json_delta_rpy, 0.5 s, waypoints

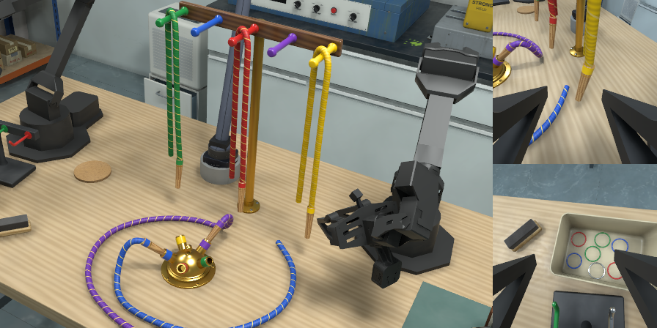R 323 -481 196, 52 16 -84, 12 -99 -11, 66. L 244 336 145, -45 -74 -50, -84 54 -3, 46. Camera 1164 497 862, -78 -29 -55, -38 93 5

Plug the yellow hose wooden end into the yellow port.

{"right": {"position": {"x": 0.0, "y": -0.1, "z": 0.0}}, "left": {"position": {"x": -12.9, "y": -18.6, "z": -25.7}, "rotation": {"roll": -4.7, "pitch": -3.1, "yaw": -15.0}}}
